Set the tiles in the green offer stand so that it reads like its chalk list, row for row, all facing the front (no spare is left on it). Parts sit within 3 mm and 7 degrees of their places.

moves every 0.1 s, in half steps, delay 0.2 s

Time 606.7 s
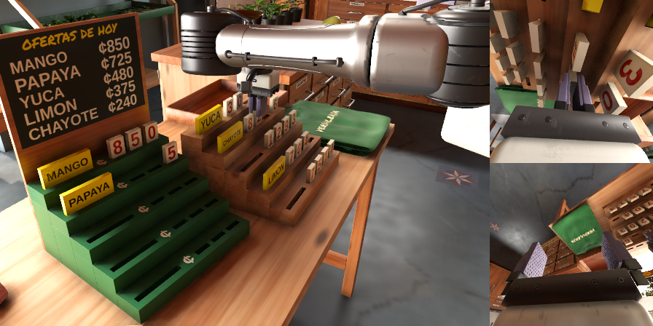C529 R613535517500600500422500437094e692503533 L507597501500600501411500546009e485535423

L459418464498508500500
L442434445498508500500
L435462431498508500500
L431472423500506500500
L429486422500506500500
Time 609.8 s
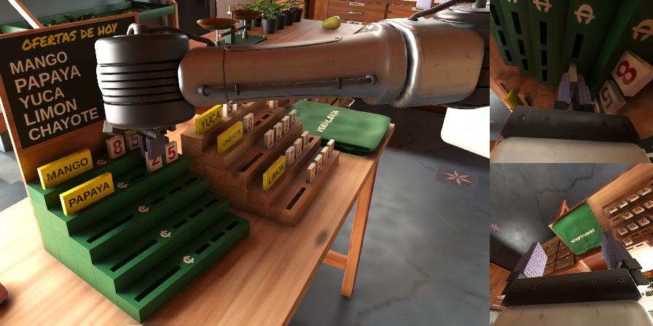C529 R613535517500600500422500437094e692504533 L452600441500600502420499559009e472533364

L500504500
hold
hold
L500502500500500500513
hold
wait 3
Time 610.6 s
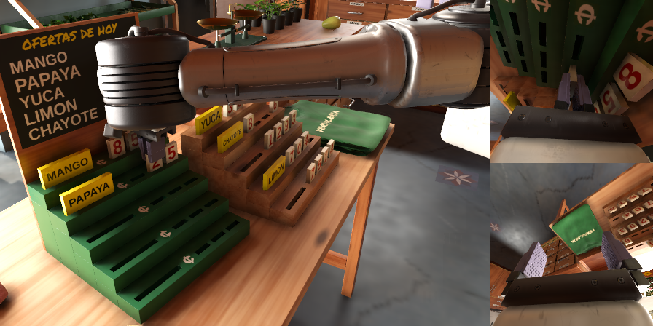C529 R613535517500600500422500437094e692504533 L452601441500600501420499559014e472534364

hold
hold
hold
hold
hold
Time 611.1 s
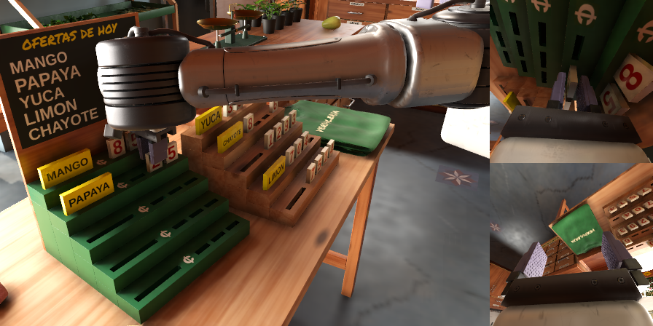C529 R613535517500600500422500437094e692504533 L452601441500600501420499559022e472534364

hold
hold
hold
hold
hold
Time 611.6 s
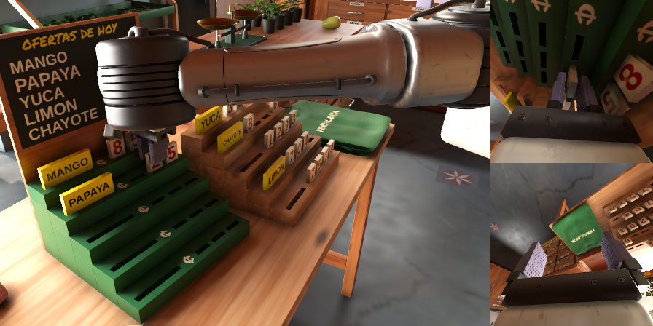C529 R613535517500600500422500437094e692504533 L452601441500600502420499559022e472534364

hold
hold
hold
hold
hold
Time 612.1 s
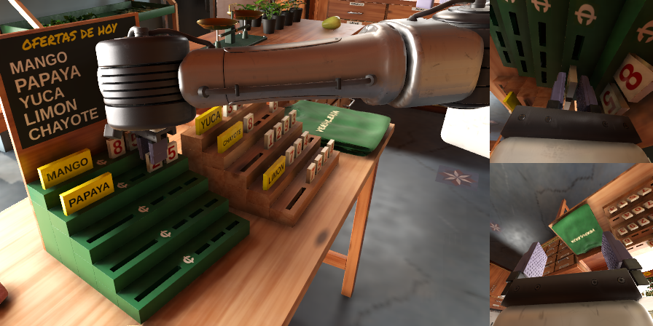C529 R613535517500600500422500437094e692504533 L452601441500600502420499559022e472534364

hold
L500476500
L504450499500498500500
L527432500500496500500
L554430502500492500500
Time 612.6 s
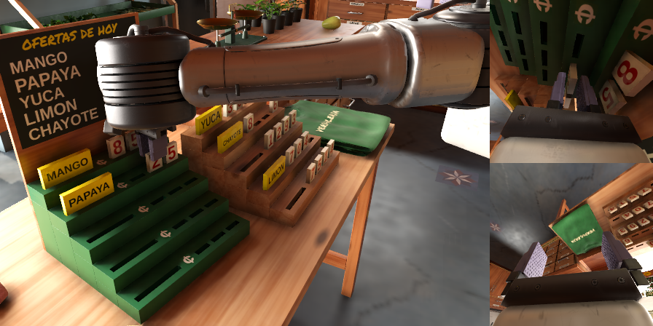C529 R613535517500600500422500437094e692504533 L453594441500600501419499559022e473532363

L579452513500492500500
L596480525498492498500e496490517
L603498536498494498500e496494536
L602506543500494500500e494496546
L600510545500494500500
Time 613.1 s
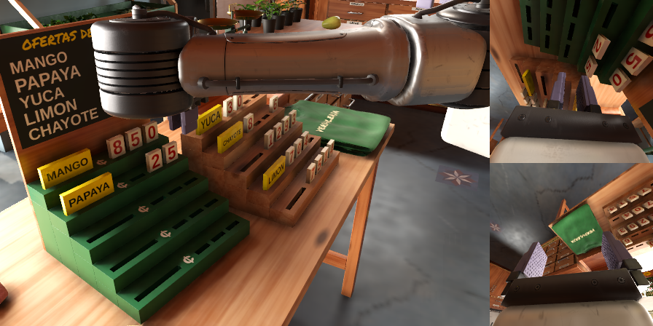C529 R613535517500600500422500437094e692503533 L474585446500600501415499553022e472528364

L597510546500494498500
L597514546500496498500
L597522546500496500500
L593528549500496500500e509514586
L590534551500496498500e515514593
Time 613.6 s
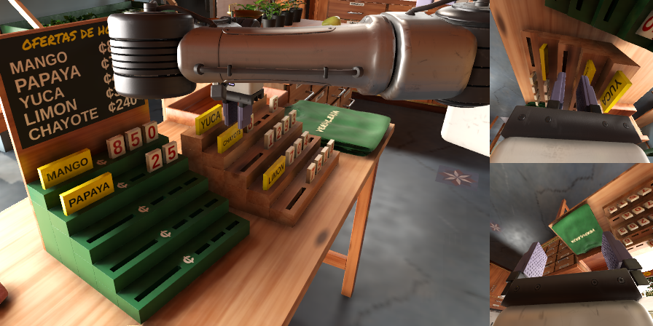C529 R613535517500600500422500437094e692503533 L500589458500600501413499549022e472531383

L583538557
L576540557500498500500
L565534551
L552530541
L532528525
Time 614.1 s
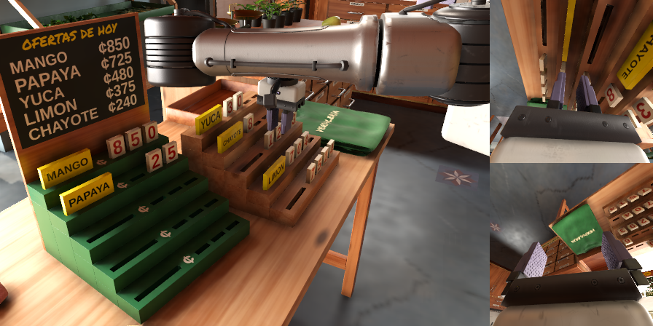C529 R613535517500600500422500437094e692503533 L522599473500600500412500547022e477537407

L515524511
L504516501
hold
hold
L498498500
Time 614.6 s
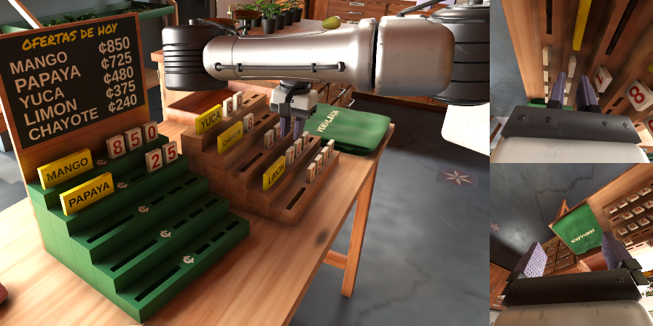C529 R613535517500600500422500437094e692503533 L527604477500600500412500547022e480541412

hold
hold
hold
L498500500
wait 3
L502524500498498500500e504506507
L502548500
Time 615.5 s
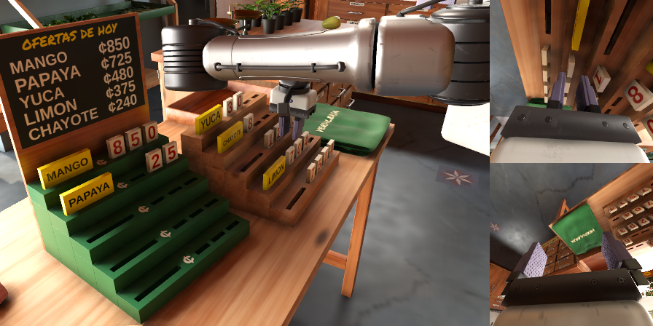C529 R613535517500600500422500437094e692503533 L527604477500600500412500547022e480540412

L502556500500500498500
L502550498500500498478
L500534498
L500516500
hold
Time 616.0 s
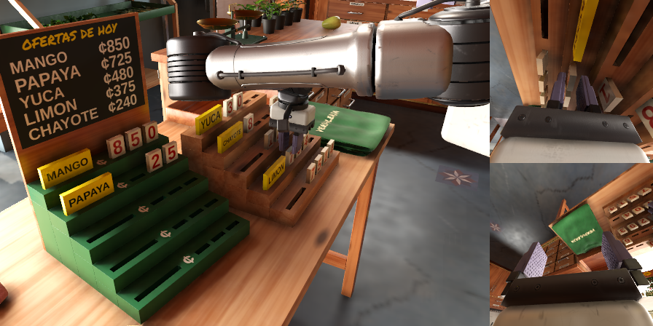C529 R613535517500600500422500437094e692503533 L527616477500600499411501546022e481547413

hold
hold
hold
hold
L500476500
L498448498
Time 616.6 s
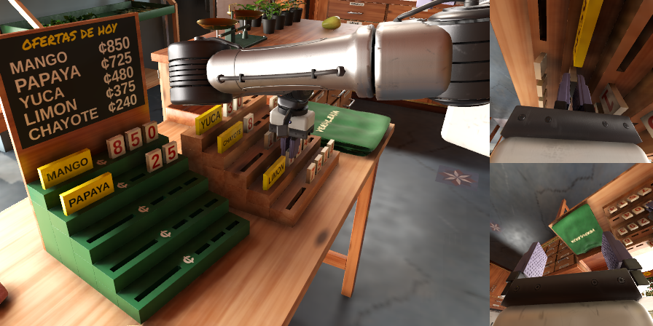C529 R613535517500600500422500437094e692503533 L527617477500600499411501546009e482547413

L484424493500502500500
L467416483500504500500e478446466
L446426469500504500500e473448445
L427444457500504500500e473460428
L415460450500504500500
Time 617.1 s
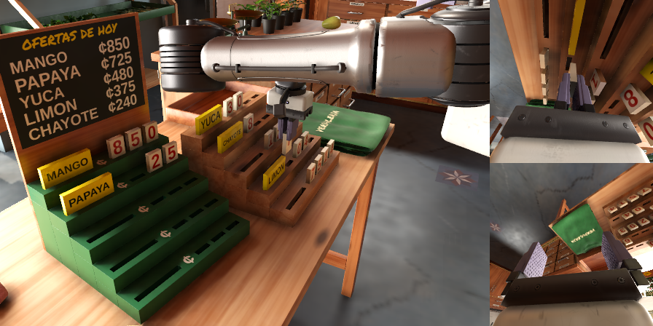C529 R613536517500600500422500437094e692503533 L522600474500600500412500548009e477536405

L412470446500504500500
L413474442500504500500
L416474439498504500500
L418474437498504500500
L418474437500504500500e499484412
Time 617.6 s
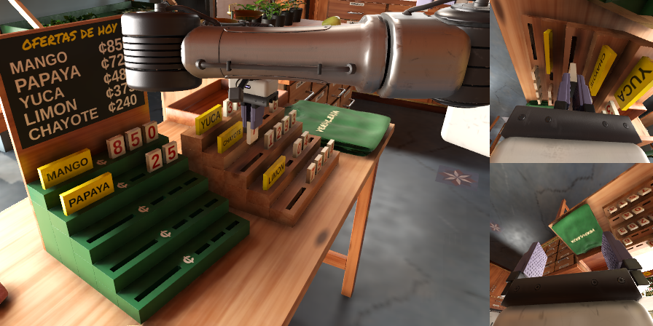C529 R613535517500600500422500437094e692503533 L499590459500600500414500551009e472530381

L419474434500504500500e504486417
L421474432500504502500e509490422
L418476437500504502500e511492430
L413476442500506500500e511490442
L407482451
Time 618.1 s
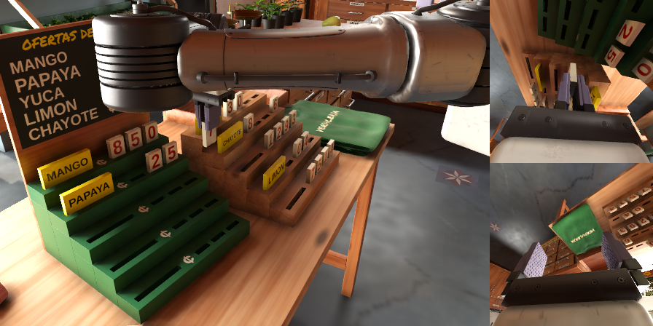C529 R613536517500600500422500437094e692503533 L476583441500600500416500555009e473527358

L403496462498504500500
L407520478498504502500
L416544492500504502500
L441560503
L467564508500504502500
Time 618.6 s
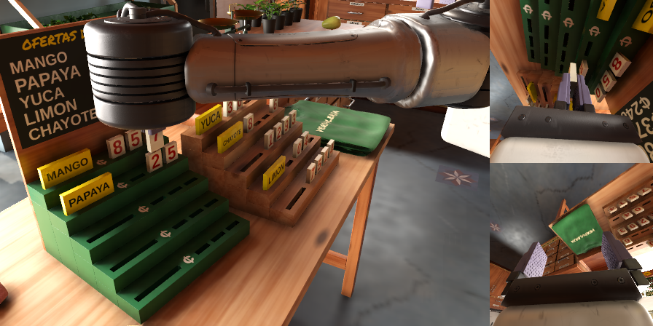C529 R613535517500600500422500437094e692504533 L451583431500600500419500558009e474528353

L487552507
L497536503
L500518502500500500500
hold
hold
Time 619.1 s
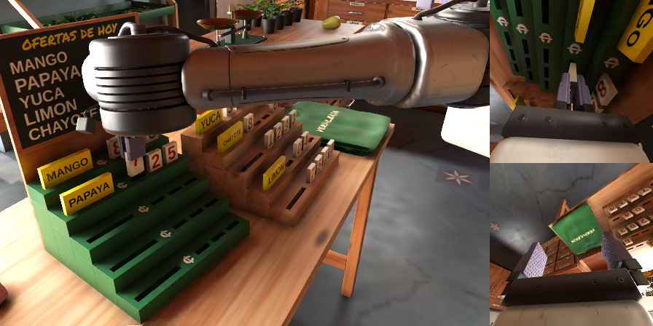C529 R613535517500600500422500437094e692503533 L444596431500600500420500560009e474532357

hold
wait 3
L502500500
hold
hold
hold
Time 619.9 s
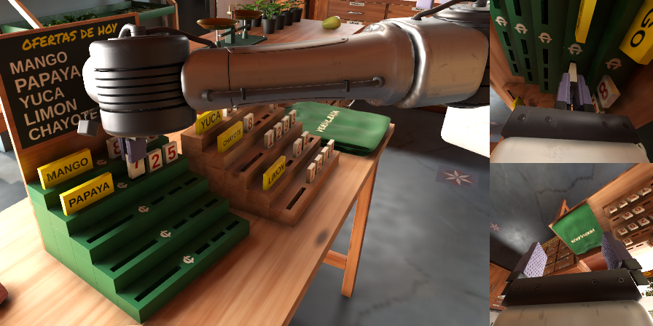C529 R613535517500600500422500437094e692504533 L445596432500600500420500560009e474532357

L500502500
L500506500502498500500
L500510502
L500512500
L500512500
L500512500
L500510500
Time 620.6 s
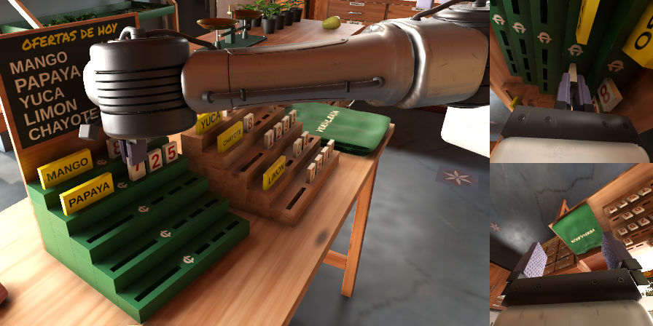C529 R613535517500600500422500437094e692504533 L445598432500600501420500559009e474533357

L500510500
L500510500
hold
hold
L500500500500500500513
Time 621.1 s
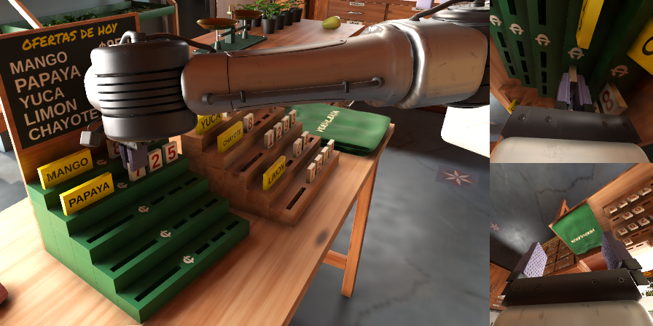C529 R613535517500600500422500437094e692503533 L445601432500600501420500559009e474534358

hold
hold
hold
hold
hold
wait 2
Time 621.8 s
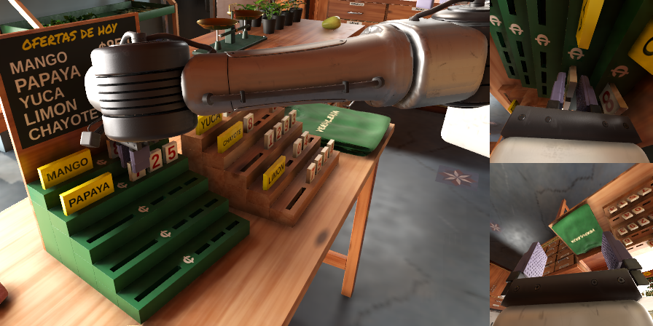C529 R613535517500600500422500437094e692504533 L445601432500600501420500559022e474534358

hold
hold
L500480500
L503458503500498500500e498480500
L517444523500496500500
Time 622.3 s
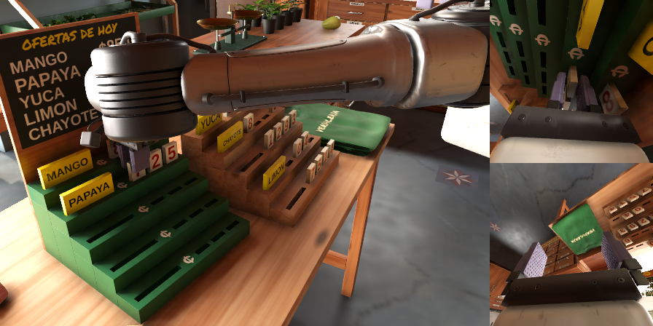C529 R613535517500600500422500437094e692504533 L445599432500600501420500559022e474533357

L535440545500494500500
L547446563500492500500
L551454570500490500500
L554466574498492500500
L557474577498492500500e497484566
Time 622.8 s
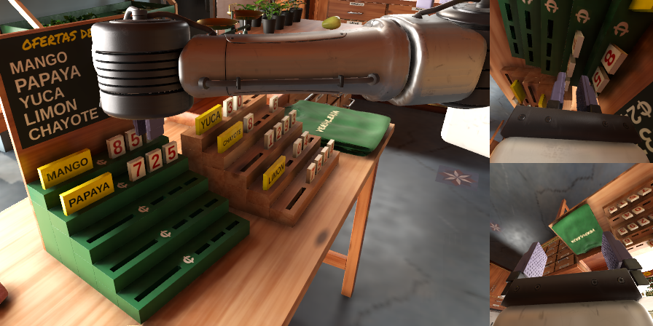C529 R613535517500600500422500437094e692504533 L454585444500600501416499554022e472528365

L557478579500494498500
L555480580500494498500
L555484578500494500500
L554488574502496500500
L547494561500496500500e509490559
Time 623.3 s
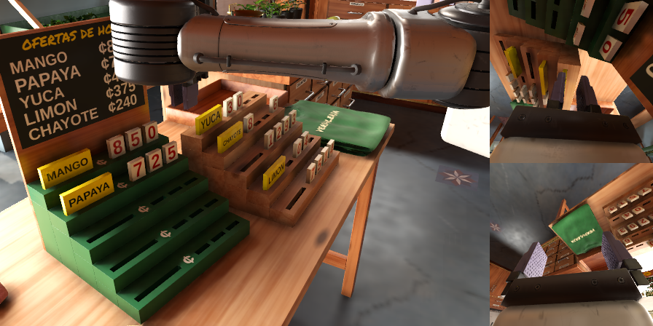C529 R613535517500600500422500437094e692504533 L469579466500600500413500548022e472526385

L537498547
L523508530500498500500
L509516512
L502514502
hold
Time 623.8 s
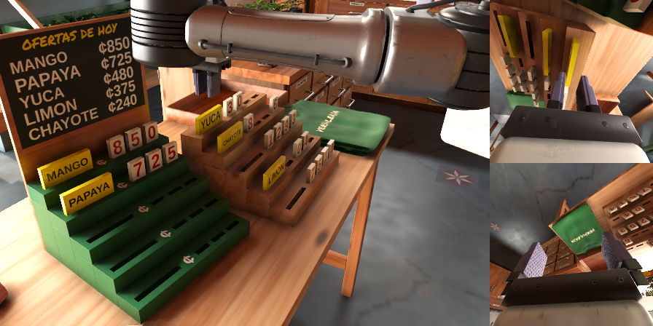C529 R613535517500600500422500437094e692504533 L478579477500600500411500546022e474525396

hold
hold
L500524500
L500548500502500500500
L500558500
L500550500500500500478
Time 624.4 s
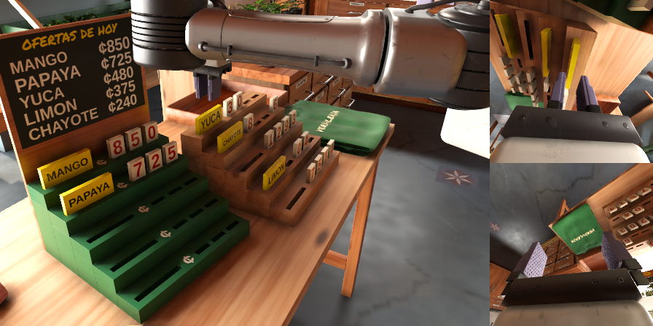C529 R613535517500600500422500437094e692504533 L478584477500600500411500546022e474528396

L500532500
L500514500
L498506500
hold
hold
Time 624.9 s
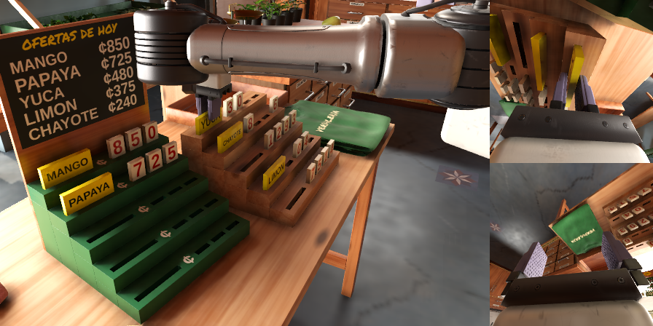C529 R613535517500600500422500437094e692504533 L478593477500600500411500546010e474532397

hold
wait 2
L500480498
L499456494
L493436477500502502500e494466475
L485432454500506500500e491462451
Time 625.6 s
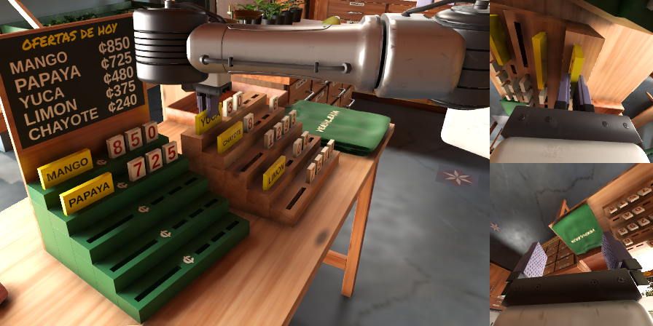C529 R613535517500600500422500437094e692504533 L478588477500600500411500546009e474530396

L478446429500508500500
L472466412500508500500
L467486407500508500500
L463504408498508498500
L459518409498506498500
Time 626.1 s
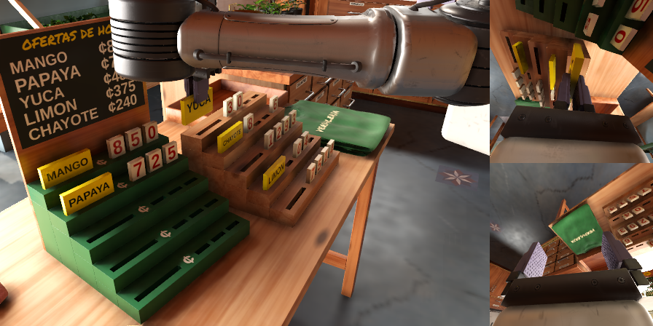C529 R613536517500600500422500437094e692503533 L471576457499600501415499552009e472525375

L457526411500506500500
L456530414500504500500
L456530414500504500500
L454528416500504500500
L452528415498504500500
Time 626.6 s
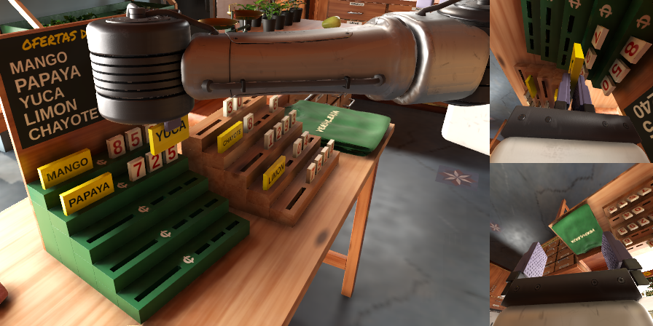C529 R613535517500600500422500437094e692503533 L460583433500600501418500557009e474528353

L450534417498504500500
L451538421
L451544427500502500500
L452548433
L460546443500502502500
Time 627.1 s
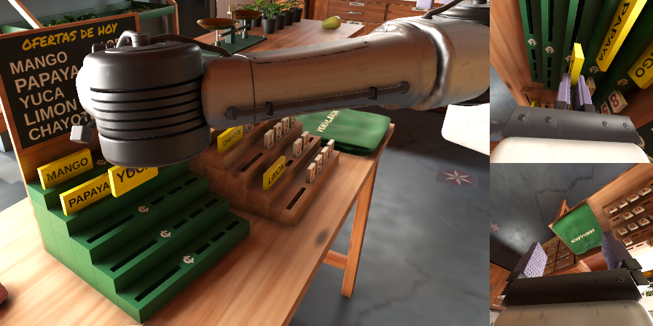C529 R613535517500600500422500437094e692503533 L446593410501600500419501559009e480531338

L470540458
L484534477
L494526493
L500514500
hold
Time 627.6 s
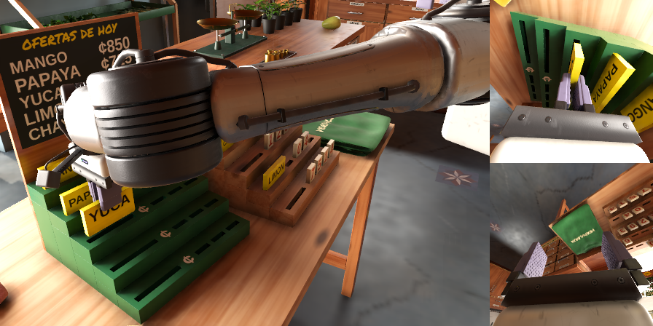C529 R613535517500600500422500437094e692503533 L440603401500600500420500560009e481533335

hold
hold
L500504500
L498508502
L498512502
L500512502
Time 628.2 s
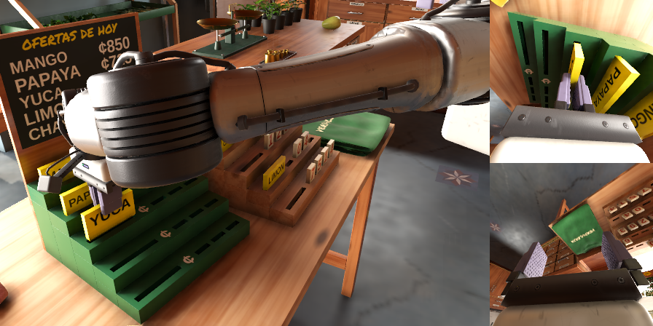C529 R613535517500600500422500437094e692503533 L440605401500600500420500560009e481533335

L500512500498500500500
L500512502
L500510502
L500512500502500500500e497494503
L500512500
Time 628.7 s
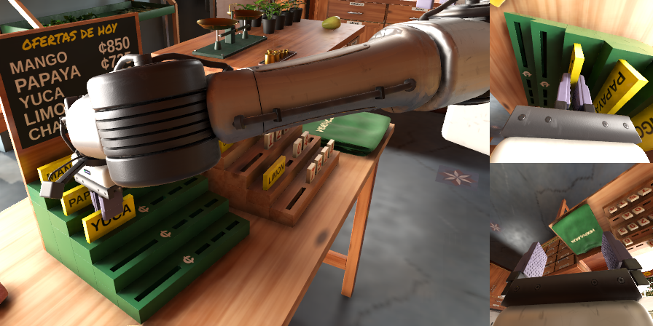C529 R613535517500600500422500437094e692503533 L440608401500600499420500560009e480534336

L500508502
hold
L500500502
hold
hold
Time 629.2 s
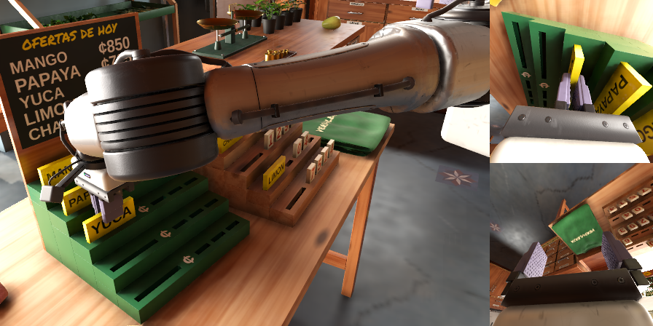C529 R613536517500600500422500437094e692503533 L440609401500600500420500560009e480533337

hold
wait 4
L500494502
L500486502
L500480500
L500482500
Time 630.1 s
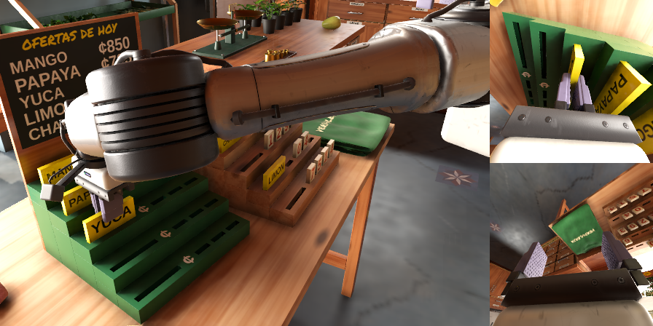C529 R613535517500600500422500437094e692503533 L440607401500600499420500560009e480533336

L500490500
L500496500
hold
hold
L500502500
L500504500
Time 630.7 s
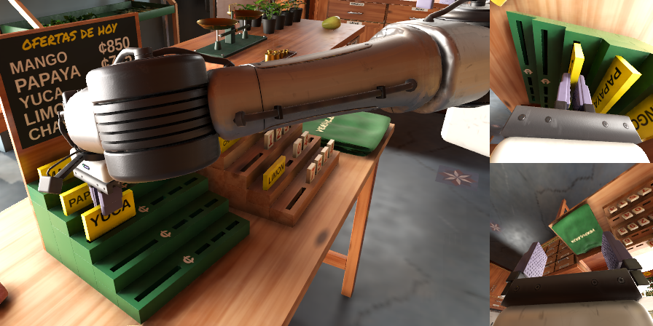C529 R613535517500600500422500437094e692503533 L440605401500600500420500560009e481532336

L500508500498498500500
L500510500
L500512500
L500514500
L500512500
